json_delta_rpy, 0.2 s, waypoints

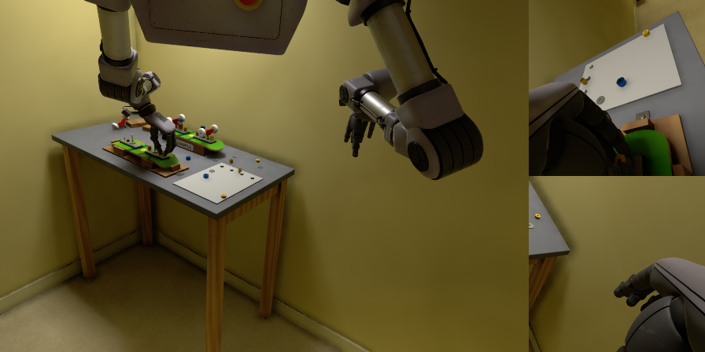R 307 -329 1006, 0 0 -100, 100 0 0, 96, tips 15 -12 123, 26 105 124, 5 106 125, -16 106 122, -40 102 103. L 484 297 847, 1 0 -100, 10 99 0, 5, tips 15 -37 124, 21 -57 126, 5 -57 125, -11 -40 59, -27 -37 54. Base. Camera -693 -130 1348, 90 4 -43, 9 -99 8

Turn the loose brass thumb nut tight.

{"right": {"position": {"x": -0.3, "y": 0.1, "z": 0.0}, "rotation": {"roll": 0.0, "pitch": 0.1, "yaw": 0.0}}, "left": {"position": {"x": -0.8, "y": -0.5, "z": 0.2}, "rotation": {"roll": 0.1, "pitch": 0.7, "yaw": -3.2}, "grip": 0.00, "thumb": {"thumb_x": 1.5, "thumb_y": -13.9, "thumb_z": -5.2}, "index": {"index_x": -1.0, "index_y": 8.8, "index_z": -3.0}, "middle": {"middle_x": 0.0, "middle_y": 5.6, "middle_z": -2.3}, "ring": {"ring_x": 0.0, "ring_y": -0.5, "ring_z": -1.1}, "little": {"little_x": 0.0, "little_y": -0.5, "little_z": -1.1}}, "base": {"forward": 0.1, "left": -0.1, "turn_left": 0.0}}
